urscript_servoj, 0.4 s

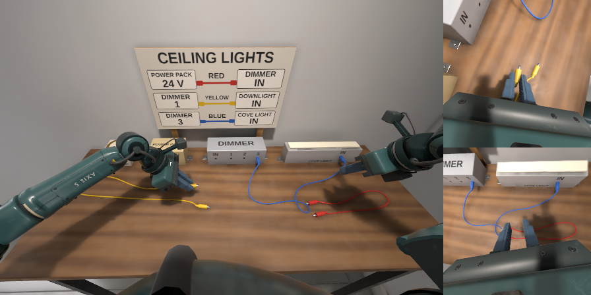R joints 54 113 -67 133 -99 45 23, 347 -419 155, 50 5 -86, 10 -100 0, 26. L joints 56 30 -66 95 -100 72 -39, 456 17 58, -3 -53 -85, -100 7 -1, 11. Torso joints 378. Base. Head -12 42. Camera 111 -17 512, 73 -15 -67, -20 -98 0
servoj([0.9438, 1.9743, -1.1684, 2.3246, -1.7287, 0.7786, 0.4042]) # right
rq_move(196) # right
servoj([0.9783, 0.5226, -1.1458, 1.6639, -1.7371, 1.2523, -0.6737]) # left
rq_move(230) # left
set_torso([0.378])
set_base([0.000, 0.000, 0.0000])
set_head([-0.2041, 0.7322])

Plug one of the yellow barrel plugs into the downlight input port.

servoj([0.9508, 0.7005, -1.0787, 1.7911, -1.8003, 1.2037, -0.4172]) # left
rq_move(254) # left
